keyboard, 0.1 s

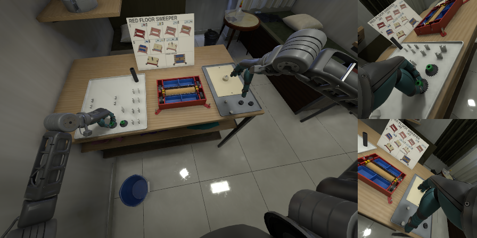R 250 369 370, 1 100 -1, -14 1 99, 96, tips 15 -12 123, 21 106 124, 4 106 125, -13 107 122. L -368 578 289, 0 100 1, -36 1 -93, 12, tips 15 -33 125, 23 -60 126, 6 -60 126, -10 -40 61. Base. Head -25 61. Camera 1445, 0 88 48, 100 0 0

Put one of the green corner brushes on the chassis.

L> x12 ring 0 -1 -2
